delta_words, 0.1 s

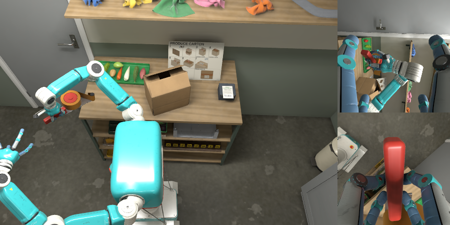R -621 1226 771, -15 98 13, -1 -13 99, 27, tips 0 -20 122, 20 0 121, 0 21 122, -21 0 122. L -692 1062 535, -9 20 98, -72 -69 8, 126, tips 0 73 123, 73 0 123, 0 -72 123, -72 0 123. Base. Camera 1642, 0 84 54, 100 0 0

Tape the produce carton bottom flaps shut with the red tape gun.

R right 1 up 1 tipaway 1 close 15t500529481i461501470m499459464r541500463 L right 1 tipaway 0t500500500i499500500m500500500r500500500 B496498528
